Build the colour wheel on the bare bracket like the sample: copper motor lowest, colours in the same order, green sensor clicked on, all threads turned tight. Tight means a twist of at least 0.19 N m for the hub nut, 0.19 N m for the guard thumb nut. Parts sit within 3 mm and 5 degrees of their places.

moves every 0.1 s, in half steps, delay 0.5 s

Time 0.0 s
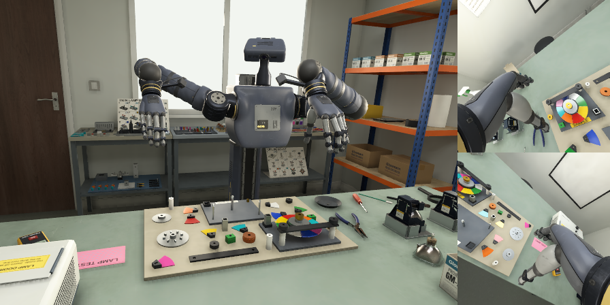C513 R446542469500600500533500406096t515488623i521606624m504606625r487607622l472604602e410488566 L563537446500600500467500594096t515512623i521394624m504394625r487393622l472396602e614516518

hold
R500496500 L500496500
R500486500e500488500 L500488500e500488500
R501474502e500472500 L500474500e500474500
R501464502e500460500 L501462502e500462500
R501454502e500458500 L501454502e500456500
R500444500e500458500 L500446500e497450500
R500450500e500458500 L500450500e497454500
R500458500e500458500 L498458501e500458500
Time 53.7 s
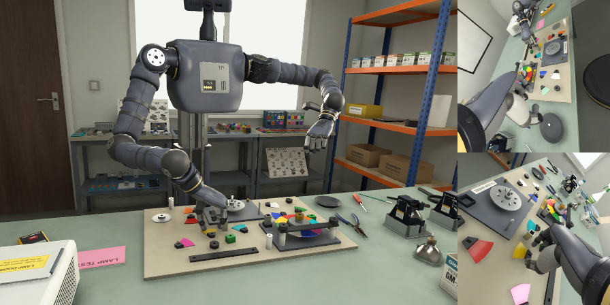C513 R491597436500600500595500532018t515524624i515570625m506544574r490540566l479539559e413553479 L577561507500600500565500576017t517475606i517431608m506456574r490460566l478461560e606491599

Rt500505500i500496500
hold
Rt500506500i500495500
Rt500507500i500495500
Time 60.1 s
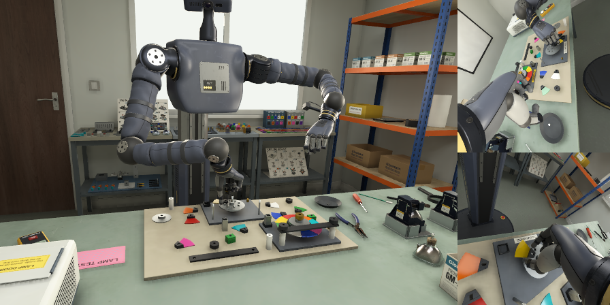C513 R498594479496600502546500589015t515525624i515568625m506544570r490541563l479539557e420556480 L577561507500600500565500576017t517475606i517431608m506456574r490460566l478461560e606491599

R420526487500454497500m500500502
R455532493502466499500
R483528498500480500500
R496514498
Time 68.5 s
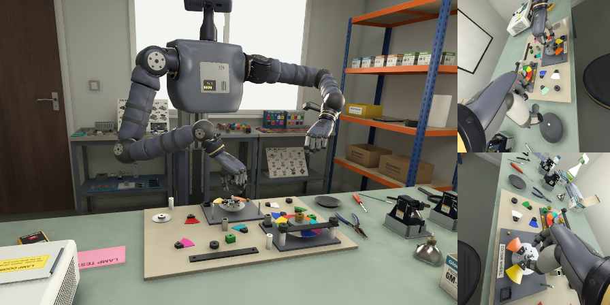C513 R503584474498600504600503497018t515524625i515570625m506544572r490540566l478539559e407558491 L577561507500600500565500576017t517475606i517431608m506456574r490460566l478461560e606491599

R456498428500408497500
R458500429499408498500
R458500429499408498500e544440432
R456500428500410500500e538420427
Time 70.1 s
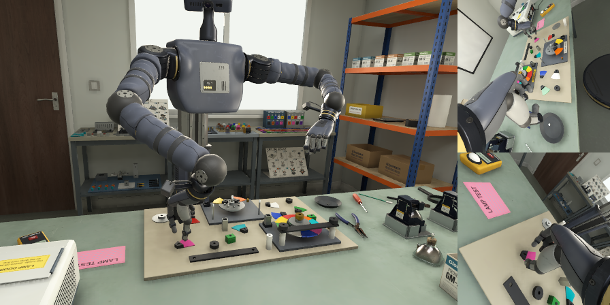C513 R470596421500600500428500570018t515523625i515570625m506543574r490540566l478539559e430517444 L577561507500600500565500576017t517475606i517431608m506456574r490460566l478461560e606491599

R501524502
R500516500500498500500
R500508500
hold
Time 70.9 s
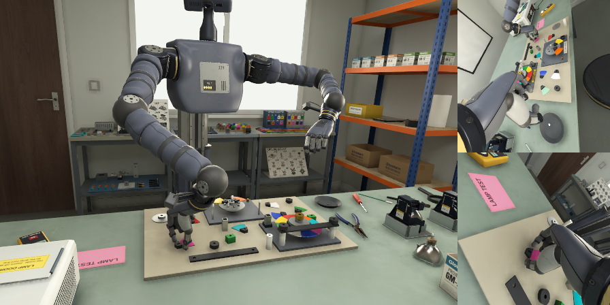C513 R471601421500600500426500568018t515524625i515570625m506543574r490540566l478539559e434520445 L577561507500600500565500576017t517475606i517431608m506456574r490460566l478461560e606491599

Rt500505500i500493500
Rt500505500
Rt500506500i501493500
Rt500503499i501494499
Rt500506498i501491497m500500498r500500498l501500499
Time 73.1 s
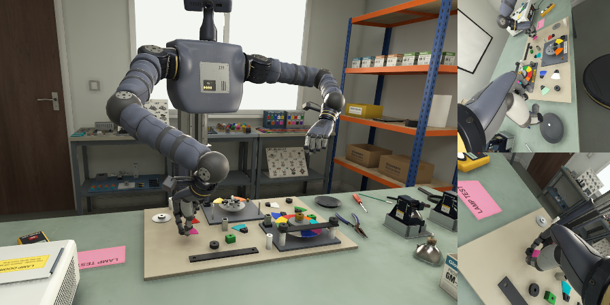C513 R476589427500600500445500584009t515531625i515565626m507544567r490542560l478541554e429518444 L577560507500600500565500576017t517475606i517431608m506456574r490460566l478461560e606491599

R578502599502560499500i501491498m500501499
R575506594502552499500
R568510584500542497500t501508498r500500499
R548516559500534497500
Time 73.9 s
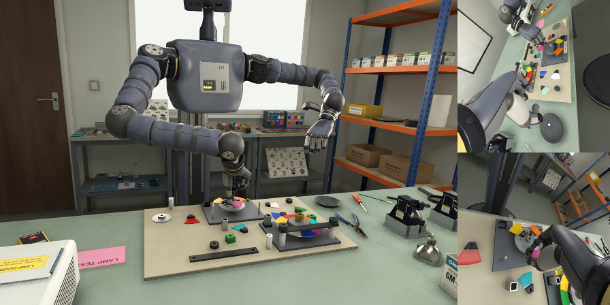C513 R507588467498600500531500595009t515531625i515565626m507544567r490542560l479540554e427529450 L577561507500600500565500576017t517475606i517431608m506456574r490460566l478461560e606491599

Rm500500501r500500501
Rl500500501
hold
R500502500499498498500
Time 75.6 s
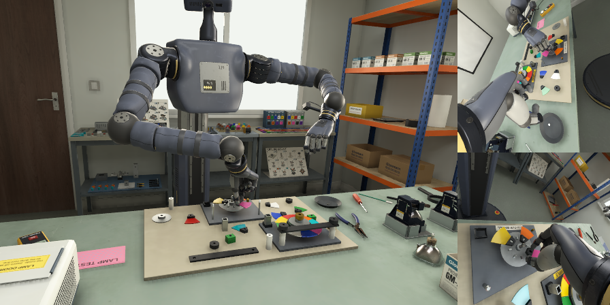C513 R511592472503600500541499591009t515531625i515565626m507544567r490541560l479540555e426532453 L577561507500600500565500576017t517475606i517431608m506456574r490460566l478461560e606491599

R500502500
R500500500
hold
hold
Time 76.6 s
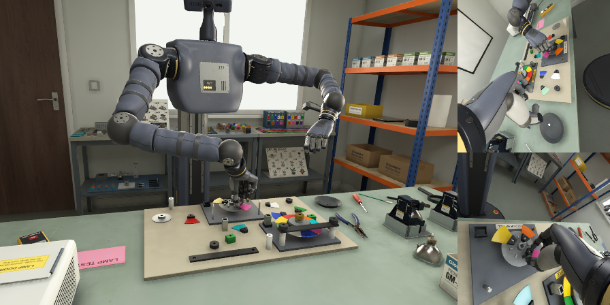C513 R511594472504600500542498591009t515530625i515565626m507544567r490541560l479540555e425533453 L577561507500600500565500576017t517475606i517431608m506456574r490460566l478461560e606491599

Rt500499500i500499500m500500502r500500502l500500502
Rr500498503
R504494502500496500500t500501499i500498499r500499504 L509500506
R512482509500490500500m499500502r500499503l500500502 L526500515
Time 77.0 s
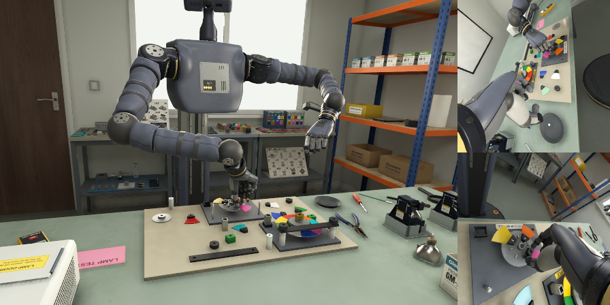C513 R511594472504600500542498591013t515528625i515567626m507544568r490541560l479540555e425533453 L577561507500600500565500576017t517475606i517431608m506456574r490460566l478461560e606491599

R529478523500480500500t500496500i500503500m499500502 L547500527
R554484539498472501500i500504500r500500502 L567500537
R575494554500468503500m500500502 L585500547
R584500560500466503500m500500502l500499501 L594500553
R581508559498464504500 L591500552
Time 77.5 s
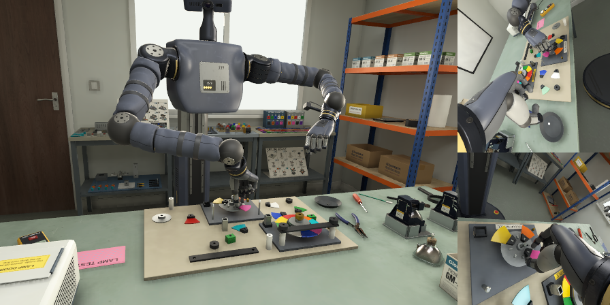C513 R512593472504600501540498592012t515528624i515566626m507544569r490540564l478540557e426533453 L579561508500600500565500576017t517475606i517431608m506456574r490460566l478461560e606491599

R574518552498462504500m500500502 L582500546
R553526538498466501500l501500501 L566500538
R528530521498476501500m500499501l501500501e559488529 L547500527
R508526507498486501500e531488512 L528500514
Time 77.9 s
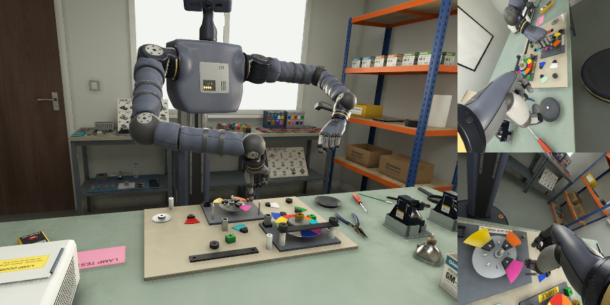C513 R527590483502600501517498599018t515524625i515570625m506544572r490540566l478540558e448533456 L597561518500600500565500576017t517475606i517431608m506456574r490460566l478461560e603487608

R500512500 L511498504
hold
hold
R500500500
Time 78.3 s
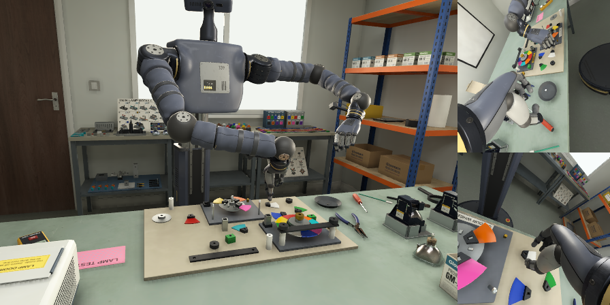C513 R539595492500600500492500600018t515524625i515570625m506544574r490540566l479539560e468531464 L612561527500600500565500576017t517475606i517431608m506456574r490460566l478461560e602485610

R500508500
R500520500
R500524500
R500518500
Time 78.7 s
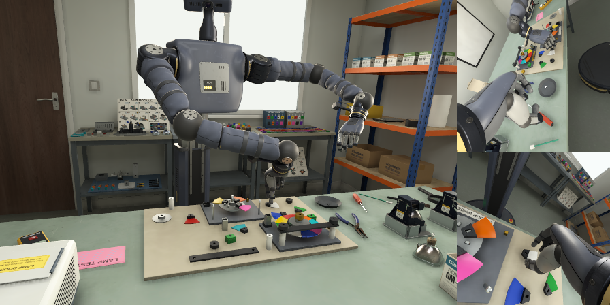C513 R539597492500600500490500599018t515523625i515570625m506543574r490540566l479539560e470530465 L613560527500600500565500576017t517475606i517431608m506456574r490460566l478461560e602485610

R500510500 L498500501
hold
hold
Rt500505500i500496500
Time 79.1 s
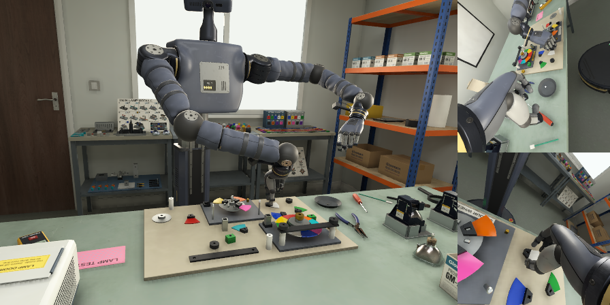C513 R539600492499600500490500600018t515523625i515570625m506543574r490540566l479539560e470531466 L613560527500600500565500576017t517475606i517431608m506456574r490460566l478461560e602485610

Rt500506500i500495500
hold
R498502501502500499500t500508499i500494500
Rt500508499i500495500
Ri500494500 L500500500
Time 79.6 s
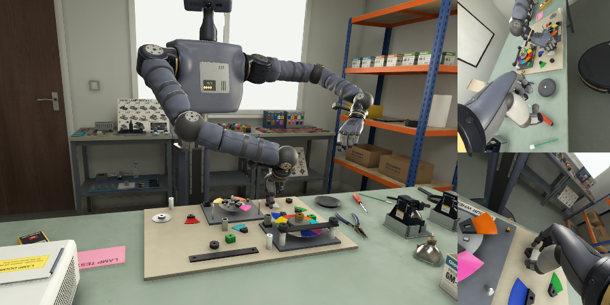C513 R539601492500600500490500600018t515523625i515570625m506543574r490540566l479539560e471532467 L613560528500600500565500576017t517475606i517431608m506456574r490460566l478461560e601485610

Rt500504499i500497499
Rt501508498i501493498m500500498r500500498l500500498
Rm500500497r500500497
Rt501509498i501493498l500500497
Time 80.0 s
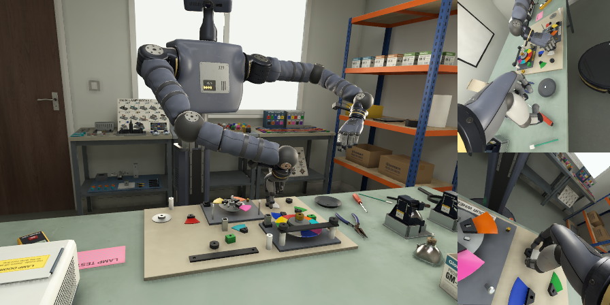C513 R539601491500600500490500600014t515526625i515565626m506543574r490540566l479539560e470532466 L613561528500600500565500576017t517475606i517431608m506456574r490460566l478461560e601485610

Rm500500497r500500497
Rm500500497r500500497l500500498
Rm500500497r500500497l500501498
hold
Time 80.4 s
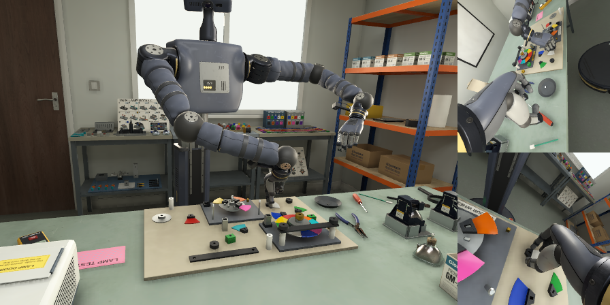C513 R539601492500600500490500600011t515527625i515563626m506543573r490540565l479539559e470532466 L613561528500600500565500576017t517475606i517431608m506456574r490460566l478461560e601485610

Rm500500497r500501498l500501498
R498500501
R498482501500508500500
R497460500500520500500i501494499r499501499
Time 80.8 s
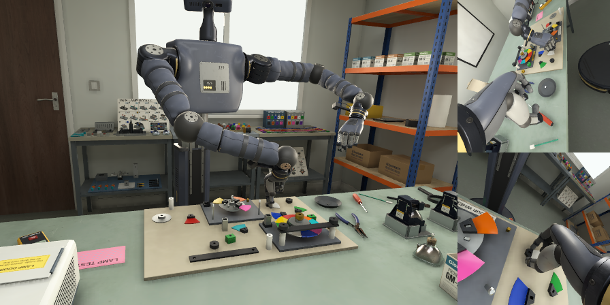C513 R539601492500600500490500600011t515527625i515562625m506543568r490540561l478540555e470532466 L613561528500600500565500576017t517475606i517431608m506456574r490460566l478461560e601485610

R491442494500542500500t501507499i501495499m500500501r499501500
R482438489500562500500e419496451
R472448483500576500500t500506499r500500501l501500501e403498453
R467460479502580499500i500493498e395502463
R462472479502582499500
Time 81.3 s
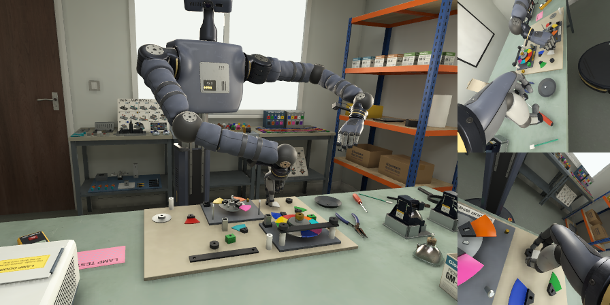C513 R539599492500600500495500600010t515528625i515563625m506544566r490541559l478541554e469532466 L613561528500600500565500576017t517475606i517431608m506456574r490460566l478461560e601485610

R458478474500582500500
R451488471501582502500
R446494468501582502500t501507498
R439500465500582500500t501508498i501493498
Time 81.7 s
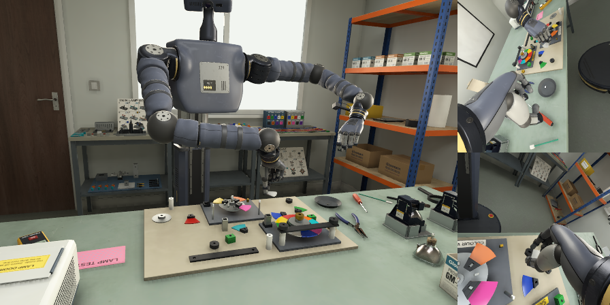C513 R533586488500600499548500588010t515528625i516563626m506543567r490541560l479541554e447531454 L613561527500600500565500576017t517475606i517431608m506456574r490460566l478461560e601485610

R435500459500584500500r500500499l500500499
R427504455500584500500m500501500
R425508453500582500500m500501499
R439516461501576502500
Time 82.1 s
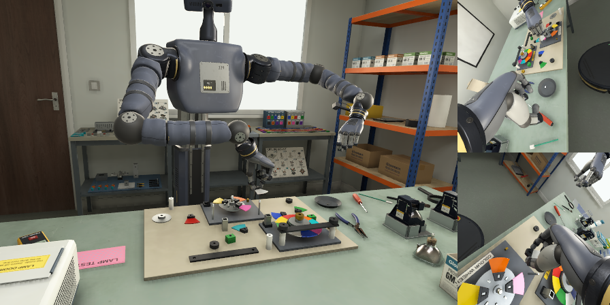C513 R525583483500600499586501551010t515528625i515563626m506543567r490541560l479541555e430532452 L613561528500600500565500576017t517475606i517431608m506456574r490460566l478461560e601485610

R457524472500566503500
R479532485498542501500
R495534496498520501500
R502524499t500507498
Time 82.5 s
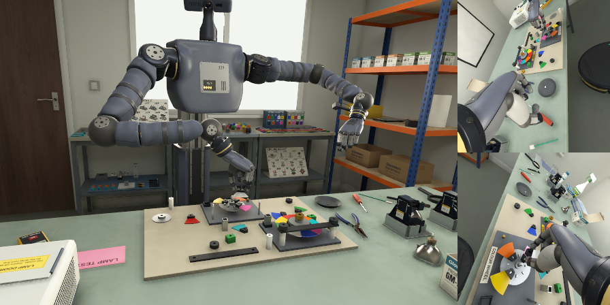C513 R508584472500600500599500483010t515528625i515563626m507544567r490541559l478541554e405537461 L613561528500600500565500576017t517475606i517431608m506456574r490460566l478461560e602485610

R500510500t500506499i501494499m500500501
Rr500500501l501500501
hold
Ri501493498m500500501
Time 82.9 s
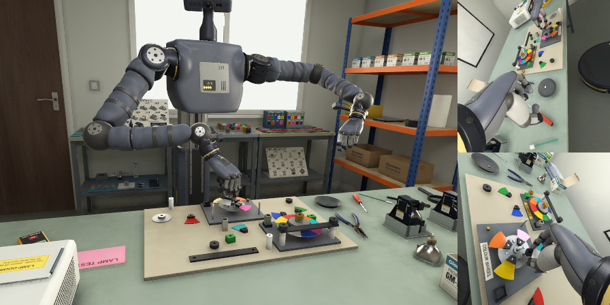C513 R502588469500600500588500453010t515528625i515563626m507544566r490541559l478541554e400542468 L613561528500600500565500576017t517475606i517431608m506456574r490460566l478461560e601485610

R500504500499498498500
R498508501495498496500
R498512501
R498510501
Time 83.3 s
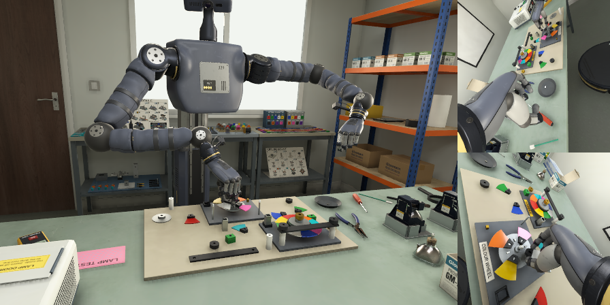C513 R502591469499600500587500451011t515528625i515564626m507544567r490541560l479541554e400543470 L613561528500600500565500576017t517475606i517431608m506456574r490460566l478461560e601485610

R500508500
R500508500
R500506500
hold
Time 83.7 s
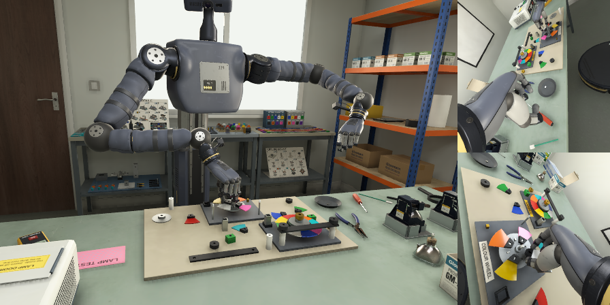C513 R502592469501600497588498452011t515528625i515563626m507544567r490541560l479541555e399544471 L613561528500600500565500576017t517475606i517431608m506456574r490460566l478461560e601485610

hold
Rt501505499i501495499
Rt500502500i500498500
Rt500499500i500501500
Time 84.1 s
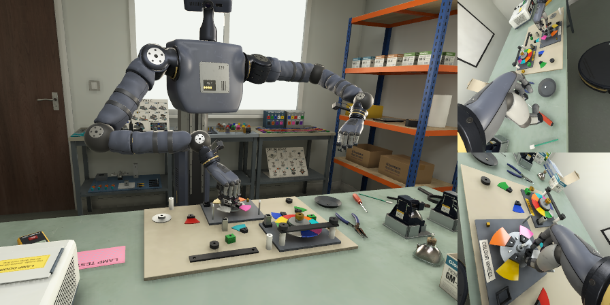C513 R502594469501600497588498452011t515528625i515563626m507544567r490541560l479541555e399544471 L613561528500600500565500576017t517475606i517431608m506456574r490460566l478461560e601485610

Rt500498500i500502500
Rt500497500i500503500
Ri500502500
Rt500499500m500500502r500500501l500499501
Rt500501499m500499503r500500502l500500502
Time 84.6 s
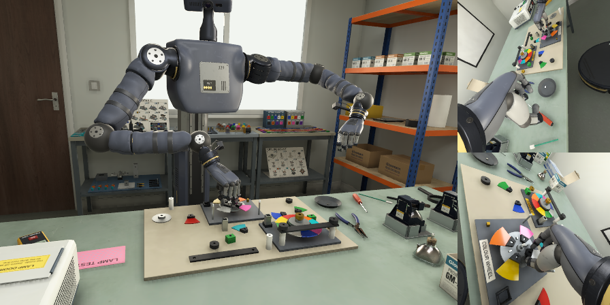C513 R502594469501600497588498452012t515527625i516564626m507544567r490541560l479541555e399544471 L613561528500600500565500576017t517475606i517431608m506456574r490460566l478461560e601485610

R500496500t500502499m500499504l500500502 L498502497
R500476500500498500500i499500499m500499504r500500502l500500502 L485508486500508500500
R499450498500494500500t500501500r500500502 L468518474500516500500
R499420498500486500500m500500502r500500502l500500502 L448528457500528500500
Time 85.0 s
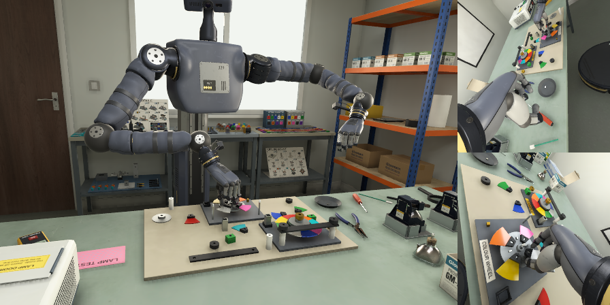C513 R502594469501600497588498452016t514525625i516567626m507544569r490541561l479540555e399544471 L613561528500600500565500576017t517475606i517431608m506456574r490460566l478461560e601485610

R495398496501480502500r500500502 L431538444500542500500
R479390485501470502500t500501500m499501501l500500501 L422544436500556500500e524542415
R457398469503460500500r500499501l500499501 L418546434500564500500e521546397
R428430454504456502500i500499500r500499501 L418544429500570500500
R406460440504458502500 L414546432500576500500
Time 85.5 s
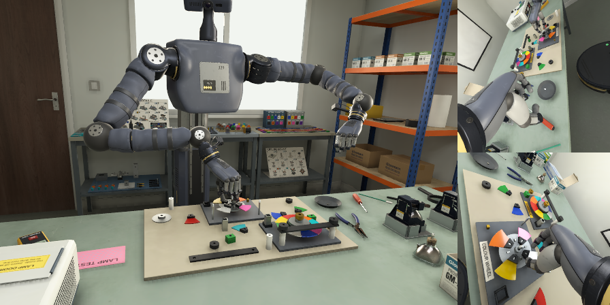C513 R502586469501600497589498455013t515527624i515567625m507543573r490541563l478540557e399540467 L609563524500600500571500570017t517475606i517431608m506456574r490460566l478461560e604488605

R396482433503462500500l501500500 L414546432500580500500
R395494429502466499500 L416546433500580500500
R400500432502472499500 L417546432500578500500e461540360
R409502441503478500500 L417546432500576500500e446534361
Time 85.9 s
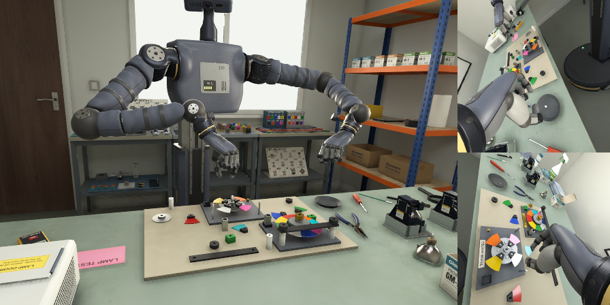C513 R497566466501600498597499474013t515527624i515567625m506544574r490541565l478540559e394529459 L594572511500600500592500540017t517475606i517431608m506456574r490460566l478461560e607496590

R429500455501484502500 L417546432499568498500e432534368
R453500470500490500500 L417546432497560500500e422532381
R476500485 L424548437498552501500e414528394
L433546447500544500500
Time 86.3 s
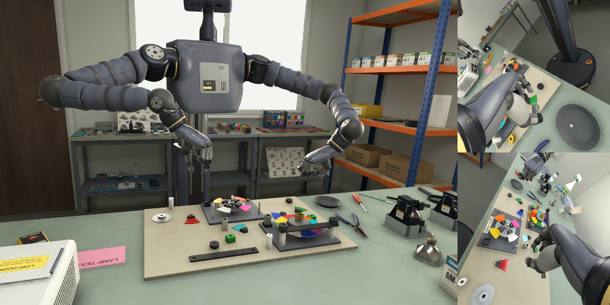C513 R476561452500600499600500503012t515527624i515566625m506544574r490540566l479539559e374506462 L576582497500600501598501481017t517475606i517431608m506456574r490460566l478461560e605508561

L455540466500534500500
L477534482499526498500
L494520495
L499506498498504501500
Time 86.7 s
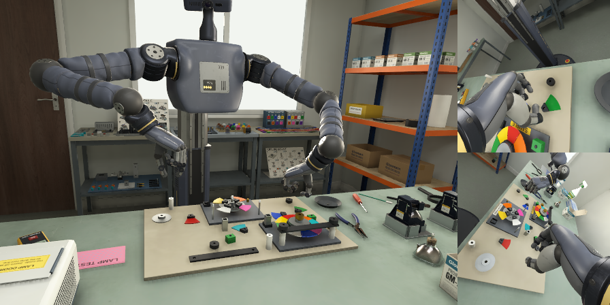C513 R460561441501600500599499516012t515527624i515566625m506544574r490540566l479539559e366497467 L556594480500600500573500431017t517475606i517431608m506456574r490460566l478461560e586517527

hold
hold
L498508501499498498500
L498516501500496497500
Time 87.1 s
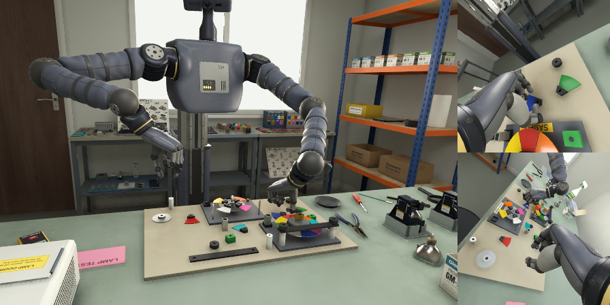C513 R459561441500600500599500516012t515527624i515566625m506544574r490540566l479539559e366497467 L548601473500600501555501417017t517475606i517431608m506456574r490460566l478461560e575520518

L500516503
L501510502
L500506500
hold
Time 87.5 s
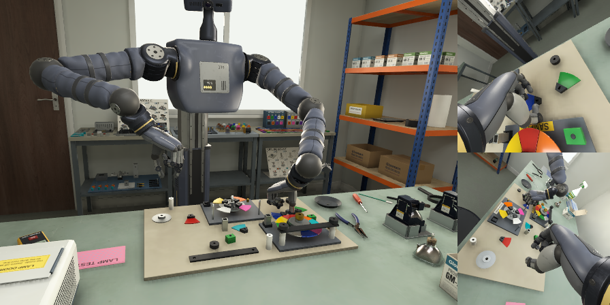C513 R460561441500600500599500516012t515527624i515566625m506544574r490540566l479539559e366497467 L548602473499600500554500416017t517475606i517431608m506456574r490460566l478461560e574521518

hold
L501500502
hold
Lt500496500i500504500
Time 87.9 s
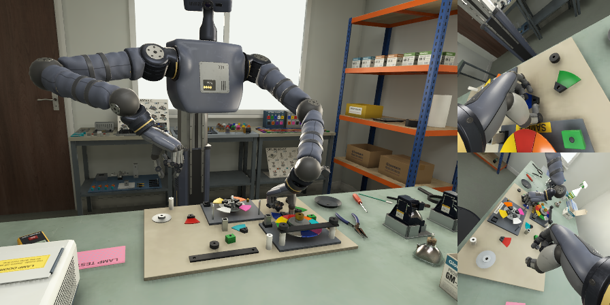C513 R460561441500600500599500516012t515527624i515566625m506544574r490540566l479539559e366497467 L548605473501600500555500417017t517475606i517431608m506456574r490460566l478461560e573522517

Lt500495500i500505500
L500502500
Li500505500
Lt500502500i500501500
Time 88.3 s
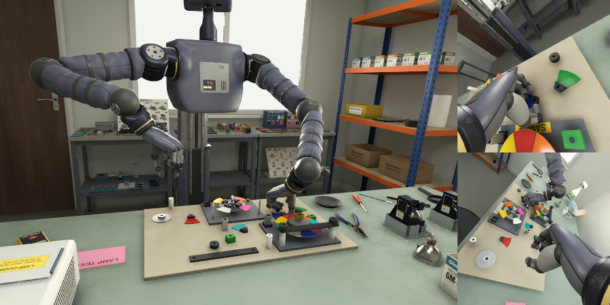C513 R460561441500600500599500516012t515527624i515566625m506544574r490540566l479539559e366497467 L547605473501600500555500417017t517475606i517431608m506456574r490460566l478461560e573522517

Lt500501499i500502499m500500498r500500499l501500498
Lm500500497r500500497
Lt500498499i500502499m500500497l500500497
Lm500500497r500500497
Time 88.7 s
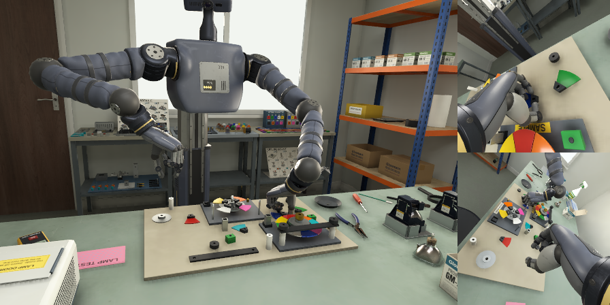C513 R460561441500600500599500516012t515527624i515566625m506544574r490540566l479539559e366497467 L547606473501600500555500417011t517471606i517435608m506457574r490460566l478461560e573522517

Lt500498500m500500497r500499498l500500498
Li500502500
hold
hold
Rt500499500i500502501
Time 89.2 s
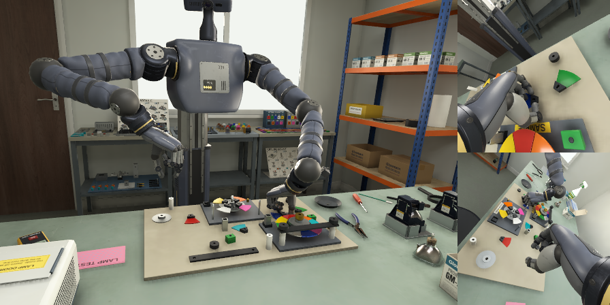C513 R460561441500600500599500516012t515527624i515566625m506544574r490540566l479539559e366497467 L547606473501600500555500417010t517472606i518436607m506456571r490460563l479460557e573523517

Rt500491502i499511502
Rt500477502i499525502
Rt500466499i500533498
Rt501469497i501528496
hold
Rt500491498
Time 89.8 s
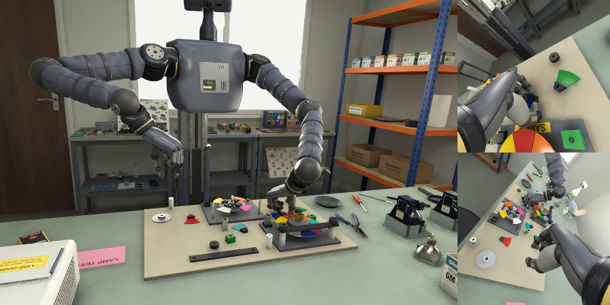C513 R460561441500600500599500516013t515527624i515567625m506544574r490540566l479539559e366497467 L547606473501600500555500417010t517471606i518436608m506456569r490459561l479460556e573522517

hold
hold
R496500498t500508501i500491501 L501494502
R489500496t500511501i500488501 L501488502
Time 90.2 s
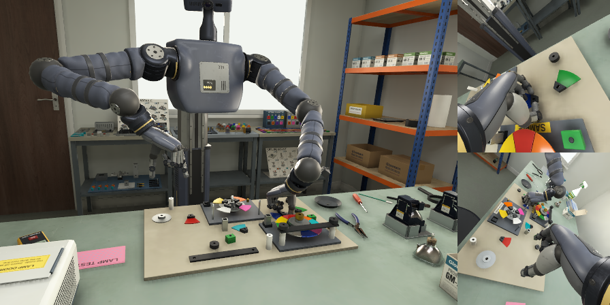C513 R460561441500600500599500516064t515493624i515600626m506544574r490540566l479539559e366497467 L547606473501600500555500417010t517471606i518436608m506456569r490459561l479460556e573522517

R485500494t500513501i500488501 L500482500500496500500
R483500490t500511498i500494499 L497478500500492500500
R479500488t500511491i500493490 L497474500498488501500
R476500488t501514483i500491485 L497470500498484501500
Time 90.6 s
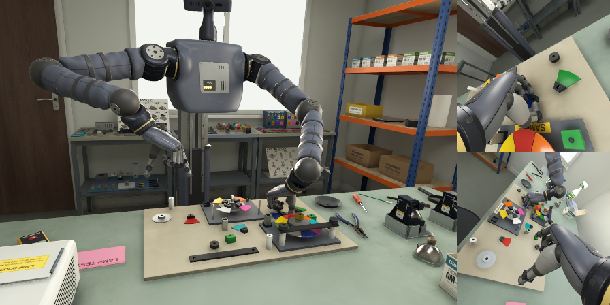C513 R460561441500600500599500516071t515488623i515604624m506544574r490540566l479539559e366497467 L547606473501600500555500417010t517471606i518436608m506456569r490459561l479460556e573522518

R475500486i501490483 L494468499500480500500
R472498483t501511489i501490489 L490468497500474500500e526484515
R467500482t500510496i501489495 L486470498498470501500
R464500482t500501499i500499500 L483472500497470500500
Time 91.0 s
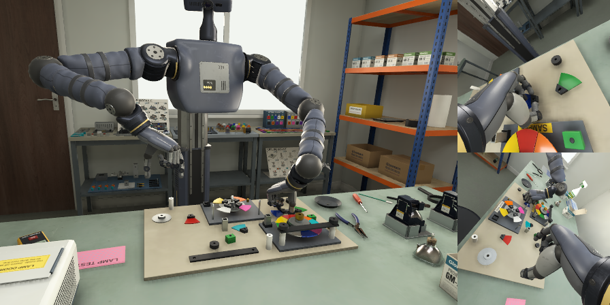C513 R457561440500600500599500516050t515502624i515590626m506544574r490540566l479539559e365495468 L547602474501600500558500418010t517471606i518436608m506456569r490459561l479460556e575521518

R466500481t500501500i500498500 L480476500499468498500
R467500482t500501500i500498500 L479480498500468500500
R468500484 L478484497498468501500
R471500484t500503500 L475488496497468500500
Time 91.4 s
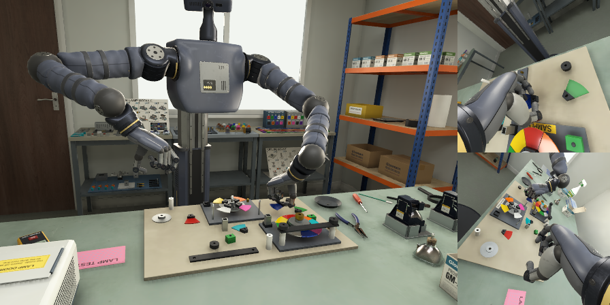C513 R450561436501600500599499516027t517518607i516576608m506544574r490540566l479539559e362492471 L546595473501600500571499430010t517471606i518436608m506456569r490459561l479460556e582518523

R476500485i500498499 L473490497499468498500
R479500488t500503499i500497499m501500497r500500498l500500498 L473492497500468500500e511496514
R481500491t500500499i500499500m501500500r500500501l500499500 L470494497498468501500
R484500492t500502499i500497499m500500499r500500499l500500499 L468494497497468500500
